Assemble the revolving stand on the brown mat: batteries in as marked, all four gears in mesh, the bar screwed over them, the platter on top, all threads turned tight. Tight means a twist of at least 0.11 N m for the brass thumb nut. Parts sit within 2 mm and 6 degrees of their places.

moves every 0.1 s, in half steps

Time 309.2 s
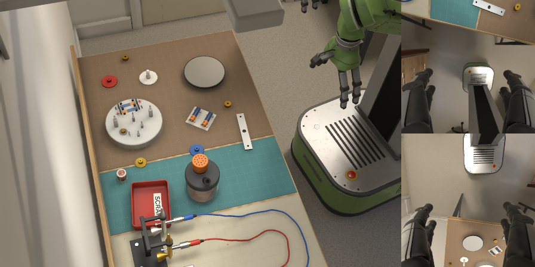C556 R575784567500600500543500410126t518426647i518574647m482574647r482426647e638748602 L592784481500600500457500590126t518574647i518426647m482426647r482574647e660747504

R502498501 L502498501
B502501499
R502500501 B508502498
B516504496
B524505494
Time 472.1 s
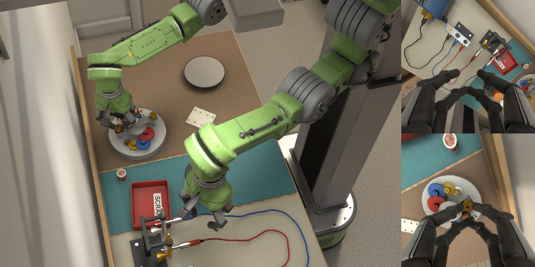C556 R448816470502600509401500514014t518485646i518515646m482505647r482494647e508743511 L509769378500600501422500562030t519523646i518477646m482495645r482505645e560733430

R514498497500586500500t500512495
R515496495500604500500
R514498492500608500500
R511498489499608502500
R509496488499608502500
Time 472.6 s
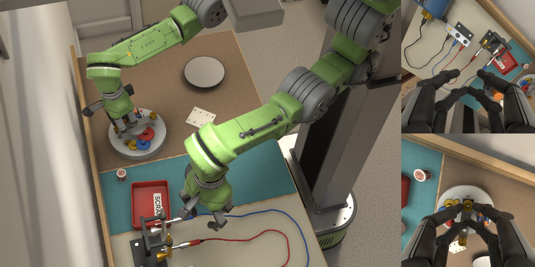C556 R452816467508600504452500588014t518485646i518515646m482505647r482494647e508746512 L509769378500600501422500562030t519523646i518477646m482495645r482505645e560733430

R505498487500608500500
R501498486498610499500
R499496487500610500500
R496496488500608500500
R494498489500608500500
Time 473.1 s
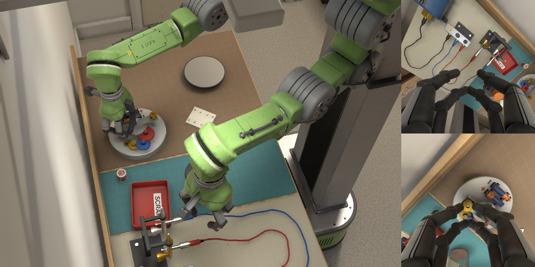C556 R452816463508600496550500587014t518485646i518515646m482505647r482494647e509749512 L509769378500600501422500562030t519523646i518477646m482495645r482505645e560733430

R490498492500608500500
R488498493500608500500
R486498497500610500500
R487498501500610500500
R486498503500608500500
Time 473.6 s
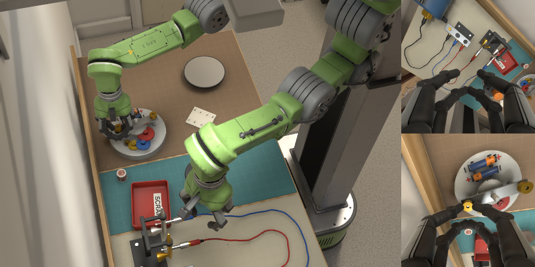C556 R448816461501600491600499503014t518485646i518515646m482505647r482494647e509752513 L509769378500600501422500562030t519523646i518477646m482495645r482505645e560733430

R487498506500608500500
R487496510500610500500
R489498513500608500500
R490498513502608501500
R494498515502608501500
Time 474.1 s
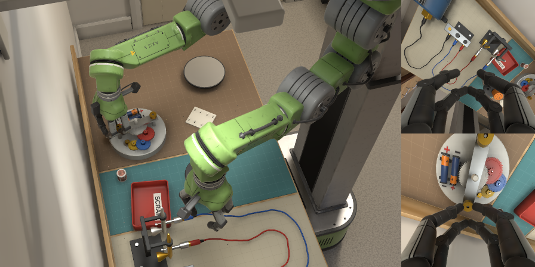C556 R444816462493600494563499423014t518485646i518515646m482505647r482494647e510753513 L509769378500600501422500562030t519523646i518477646m482495645r482505645e560733430

R497498518500610500500
R499496519500610500500
R504498519500608500500
R506498517500608500500
R511496517500610500500
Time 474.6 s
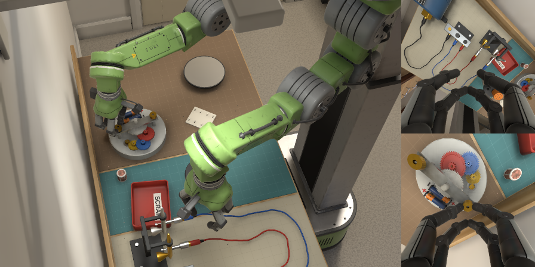C556 R444816467492600504458500409014t518485646i518515646m482505647r482494647e510754512 L509769378500600501422500562030t519523646i518477646m482495645r482505645e560733430

R514498514500610500500
R515498512500608500500
R515496510498608499500
R517498507498602499500
R511498504500562500500
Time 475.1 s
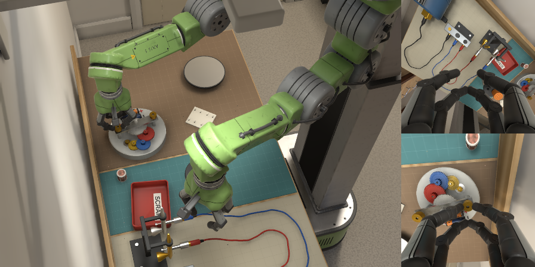C556 R447816470499600508401500487014t518485646i518515646m482505647r482494647e510753512 L509769378500600501422500562030t519523646i518477646m482495645r482505645e560733430

R506496502500522500500
hold
hold
Rt500493500i500503500
Rt500495499i500503499
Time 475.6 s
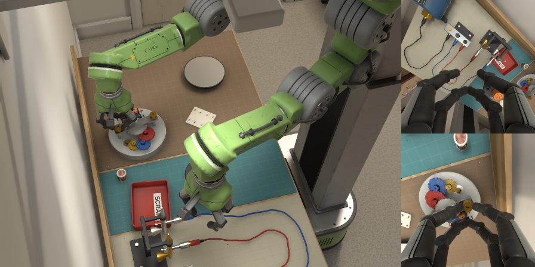C556 R448816470500600508400500497015t518485646i518515646m482505647r482494647e509753512 L509769378500600501422500562030t519523646i518477646m482495645r482505645e560733430

Ri500503499
R501498503t500495500i500503499
Rt500497501i500505500
Ri500505501
hold
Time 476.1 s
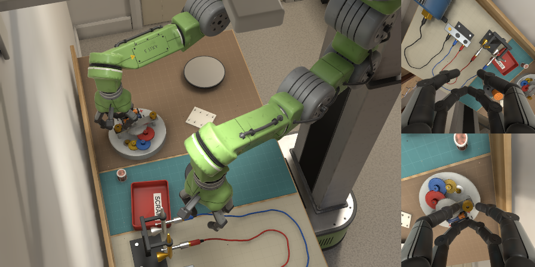C556 R448816470499600508400500496028t518478646i518521646m482505647r482494647e509753512 L509769378500600501422500562030t519523646i518477646m482495645r482505645e560733430

hold
hold
R497498501500454500500
R489498500500408500500
R488498498500390500500
R490500494500388500500
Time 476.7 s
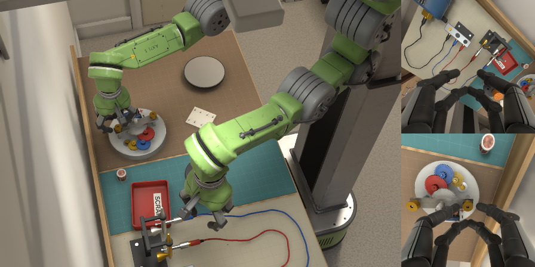C556 R445815469495600507416500445029t518478646i518523646m482505647r482494647e510753512 L509769378500600501422500562030t519523646i518477646m482495645r482505645e560733430

R493500491500388500500
R494498489500388500500
R496498488499388502500
R501498487497388501500
R504500489500388500500
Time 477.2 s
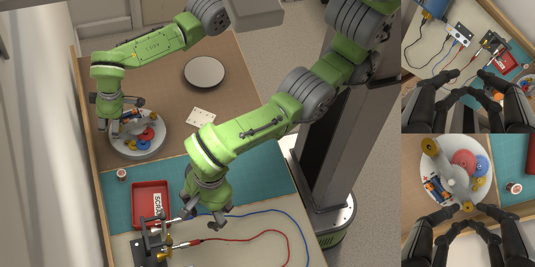C556 R444816465492600499506500400029t518478646i518523646m482505647r482494647e510754513 L509769378500600501422500562030t519523646i518477646m482495645r482505645e560733430

R504498489500388500500
R511498489500388500500
R512498492498388499500
R515498495498388499500
R516498498499388502500
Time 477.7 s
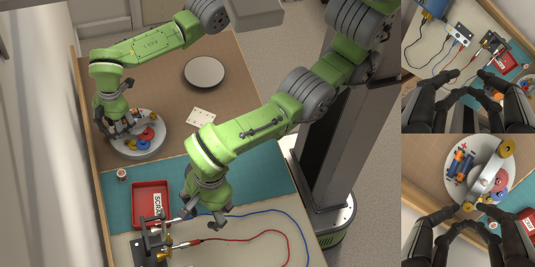C556 R445816462496600493584499446029t518478646i518523646m482505647r482494647e510753513 L509769378500600501422500562030t519523646i518477646m482495645r482505645e560733430

R517500500499388502500
R516498502500388500500
R517498507500388500500
R516498508500388500500
R515498512500390500500
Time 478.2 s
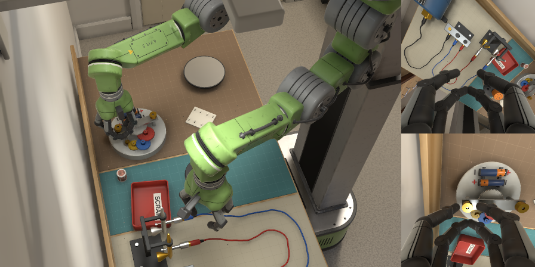C556 R450816462505600493583500555029t518478646i518523646m482505647r482494647e509750513 L509769378500600501422500562030t519523646i518477646m482495645r482505645e560733430

R512498513498388499500
R509500514498388499500
R507498516500396500500
R504498512500434500500
R502498505500476500500
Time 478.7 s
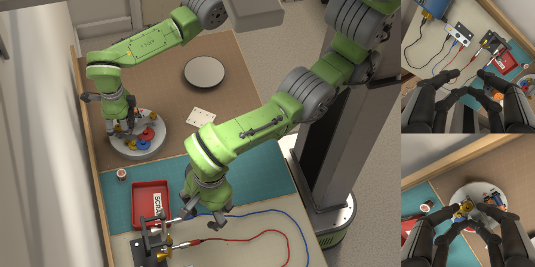C556 R452816465509600499508500600029t518478646i518523646m482505647r482494647e508747512 L509769378500600501422500562030t519523646i518477646m482495645r482505645e560733430

hold
hold
Rt500504501i500496501m500500499r500501500
Rm500501500
Rt500504500i500495500r500501500
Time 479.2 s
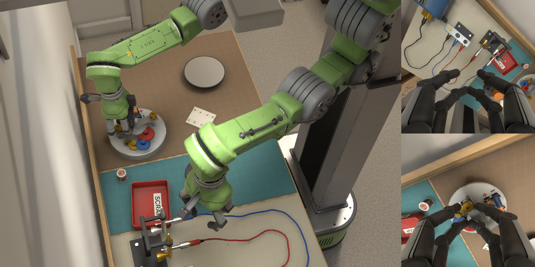C556 R452816465509600500506500600023t518481647i518520647m482507647r482494647e508747512 L509769378500600501422500562030t519523646i518477646m482495645r482505645e560733430

Rt501506500i500494500
Rt501506499i500494499m500498499
Rt500503500i500494500
Rt500506498i500491497m500491496r500509496
Rt500519491i500473487m500474484r500526484
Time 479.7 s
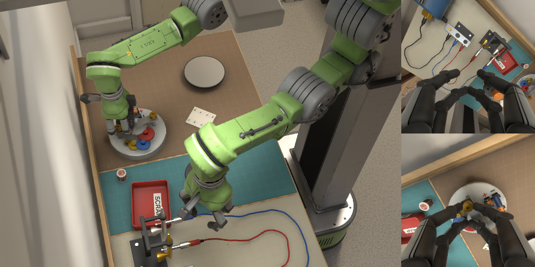C556 R452816465509600500506500600016t518484647i518516647m482506647r482494647e508747512 L509769378500600501422500562030t519523646i518477646m482495645r482505645e560733430

Rt500530483i500460474m500461470r500540470
R501498503500506500500t500533480i500457469m500457465r500543465
R501496498500544500500t500532481i500458471m500458467
R498496493499584502500t500531481
R497496490499602502500
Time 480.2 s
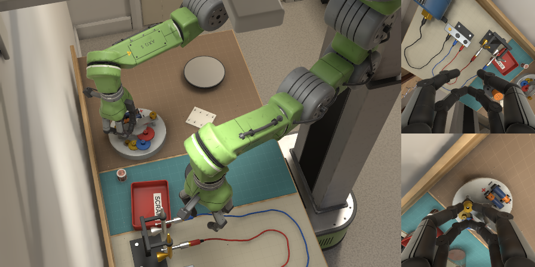C556 R452816463508600496546500589012t518486646i518514646m482505646r482496646e509748512 L509769378500600501422500562030t519523646i518477646m482495645r482505645e560733430

R495496492500606500500
R491496495500608500500
R491496496500608500500
R490496498500606500500
R489496500500606500500
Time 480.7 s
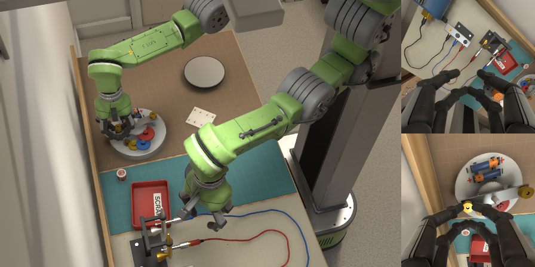C556 R448816461501600491599500510012t518486646i518514646m482505646r482496646e510752513 L509769378500600501422500562030t519523646i518477646m482495645r482505645e560733430

R490496505500606500500
R489496506500606500500
R490496509502608501500
R492496510502600501500
R497496507500562500500
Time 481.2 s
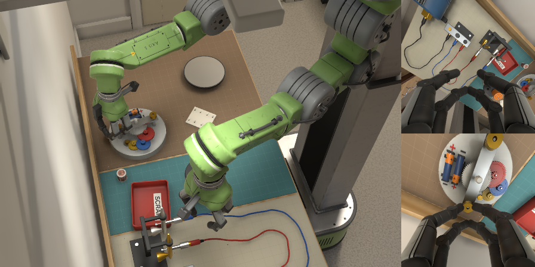C556 R445816462494600494568500426012t518486646i518514646m482505646r482496646e510753513 L509769378500600501422500562030t519523646i518477646m482495645r482505645e560733430

R502496505500522500500
hold
hold
R501496509500548500500
R497496514500596500500
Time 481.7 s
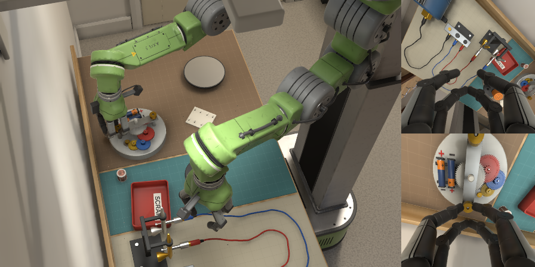C556 R444816463493600495554500416012t518486646i518514646m482505646r482496646e511754513 L509769378500600501422500562030t519523646i518477646m482495645r482505645e560733430

R500496517500614500500
R502496516500606500500
R502496511500568500500
hold
hold
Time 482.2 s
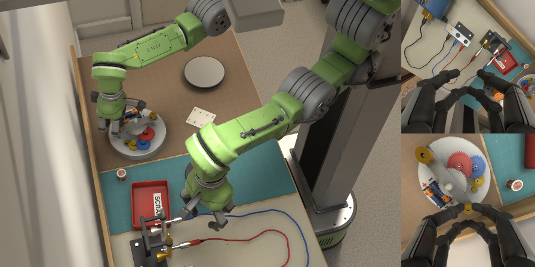C556 R444816466491600501485500401010t518487645i518514646m482505646r482496646e511754513 L509769378500600501422500562030t519523646i518477646m482495645r482505645e560733430

R497496503500500500500
Rt500512494i500476487
Rt500484499i500508499
Ri500508498
R499496504t500485498
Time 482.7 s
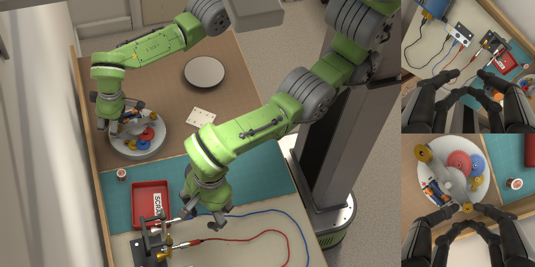C556 R444816466491600501484500401029t519474644i518519644m482505646r482496646e510754513 L509769378500600501422500562030t519523646i518477646m482495645r482505645e560733430

Rt500496500i500511500
Rt500503502i500505502
Rt500506503i500502502
Ri500498502
hold
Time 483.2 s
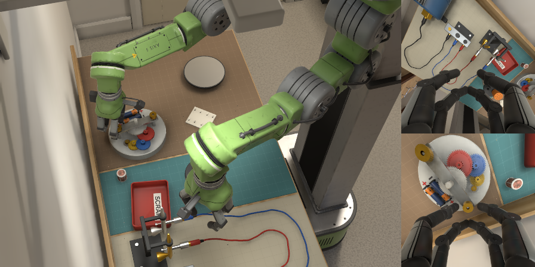C556 R444816466491600501484500401033t519476646i518525646m482505646r482496646e510754513 L509769378500600501422500562030t519523646i518477646m482495645r482505645e560733430

hold
hold
R501498498500468500500
R500498494500436500500
R503496493500424500500
R503496493497422501500
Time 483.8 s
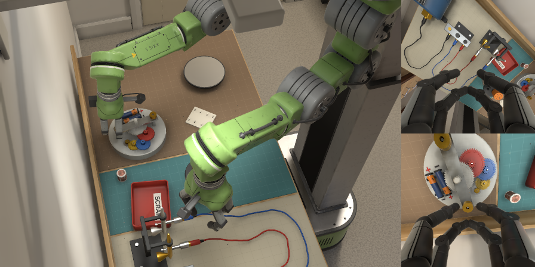C556 R444816464492600499522500402030t519477646i518523647m482505646r482496646e510753513 L509769378500600501422500562030t519523646i518477646m482495645r482505645e560733430

R505498493498422499500
R506500496500428500500
R503498497499456502500
R502498501500484500500
hold
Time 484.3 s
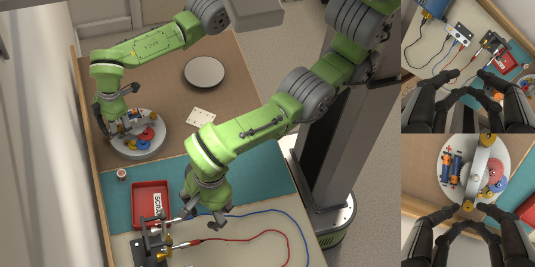C556 R444816462494600494566500425030t519477646i518523647m482505646r482496646e510753513 L509769378500600501422500562030t519523646i518477646m482495645r482505645e560733430

hold
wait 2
Rt500505500i500495500m500500501r500499501
hold
Rt500505500i500495500m500501501r500498501
Rt500505500i500495500
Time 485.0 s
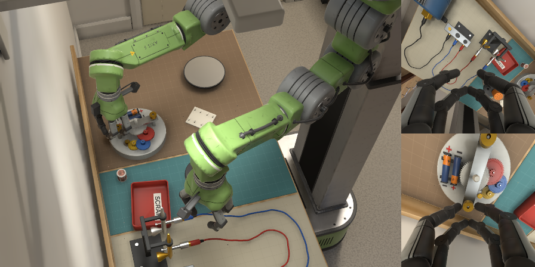C556 R444816462494600494566500425021t519482646i518519647m482507647r482493647e510753513 L509769378500600501422500562030t519523646i518477646m482495645r482505645e560733430

Rt500505500i500495500m500499499r500501499
Rt500505500i500495500
Rt500506497i500490496m500490495r500510495
Rt500518491i500472486m500473484r500527484
Rt500529483i500459473m500460470r500540470
Rt500531481i500457470m500458466r500542466
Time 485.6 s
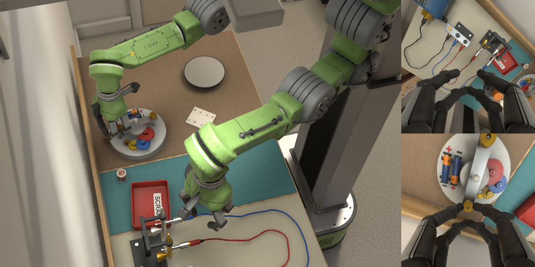C556 R444816462494600494566500425013t519486646i518515646m482505646r482495646e510753513 L509769378500600501422500562030t519523646i518477646m482495645r482505645e560733430

hold
Rt500530482r500542466
hold
R500496500499500502500
R500496500
hold
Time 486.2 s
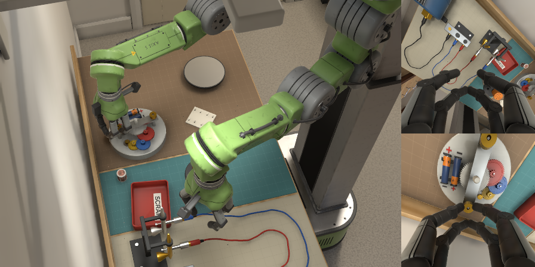C556 R445816463493600494566500425012t519487645i518515646m482504646r482495646e510753513 L509769379500600501422500562030t519523646i518477646m482495645r482505645e560733430

hold
hold
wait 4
R497496503500522500500
R496496505500540500500
R497494503499530502500
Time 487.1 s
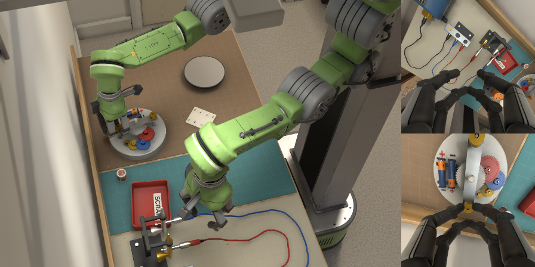C556 R444816463493600496552500414012t519487645i518515646m482504646r482495646e510753513 L509769378500600501422500562030t519523646i518477646m482495645r482505645e560733430

R497496501499512502500
R499496502
hold
Rt500511494i500476487
Rt500486500i500509499
Rt500483499i500508498
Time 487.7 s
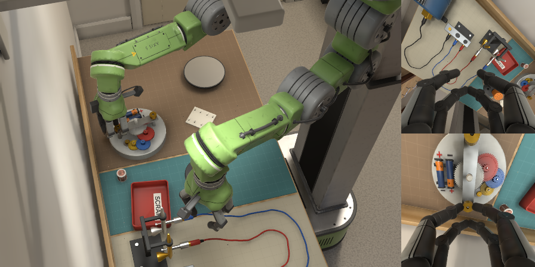C556 R444816463492600496550500413015t519484645i518515645m482504646r482495646e510753513 L509769378500600501422500562030t519523646i518477646m482495645r482505645e560733430

Rt500483499i500508498
Rt500495501i500509501
Rt500505501i500503502
Rt500508502i500501503
Ri500498502
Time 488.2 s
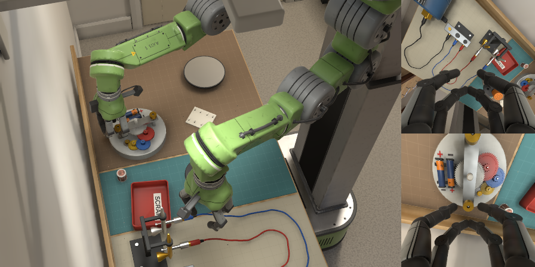C556 R444816463492600496550500413034t519475646i518525646m482504646r482495646e510753513 L509769379500600501422500562030t519523646i518477646m482495645r482505645e560733430

hold
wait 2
Rm500470481r500530480
Rm500498496r500502496
Rt500497500i500503500m500517501r500483501
Rt500491500i500509500m500518500r500483500
